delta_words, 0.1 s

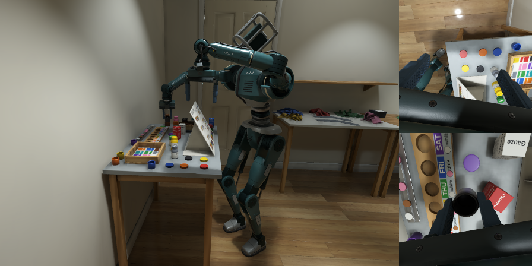R -224 364 1559, -2 99 16, 99 0 12, 38. L 10 139 951, 0 100 -1, -94 0 34, 110. Base. Camera 1299, 1 29 96, 100 -2 0

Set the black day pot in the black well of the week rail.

R left 27 down 13 away 46 ccw 5 close 4 L right 0 B500500500
